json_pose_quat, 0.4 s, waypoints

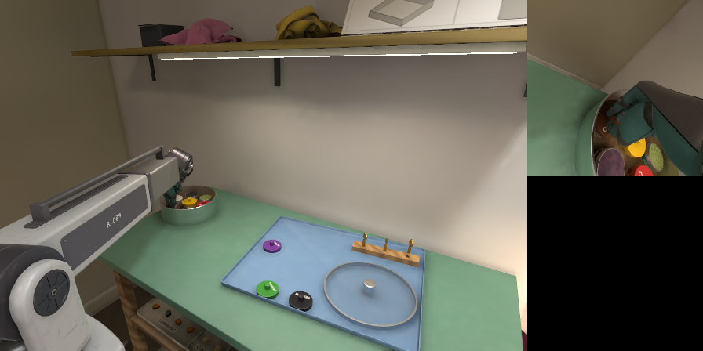R 733 220 63, 1 0 -100, 59 81 0, 6, tips 15 38 121, 24 60 122, 6 59 122, -8 29 65, -17 31 57. Base. Camera -137 -440 586, 88 29 -38, 31 -95 -3
{"arm": {"position": [0.733, 0.220, 0.063], "rotation": [0.003, 0.309, 0.951, 0.000], "gripper": 0.006, "thumb": [0.015, 0.038, 0.121], "index": [0.024, 0.060, 0.122], "middle": [0.006, 0.059, 0.122], "ring": [-0.008, 0.029, 0.065], "little": [-0.017, 0.031, 0.057]}, "base": [0.000, 0.000, 0.000]}

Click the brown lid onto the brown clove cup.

{"arm": {"position": [0.733, 0.217, 0.076], "rotation": [0.003, 0.309, 0.951, 0.002], "gripper": 0.012, "thumb": [0.014, 0.035, 0.121], "index": [0.024, 0.063, 0.123], "middle": [0.006, 0.065, 0.122], "ring": [-0.008, 0.029, 0.064], "little": [-0.016, 0.031, 0.058]}}
